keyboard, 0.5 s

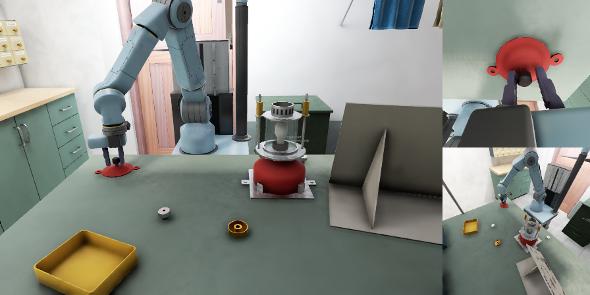R -325 371 804, 0 100 -1, -98 0 -20, 30. Base. Camera 405, -1 39 92, 100 3 0

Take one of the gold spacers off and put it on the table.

> d24 r59 s5 e1 l1
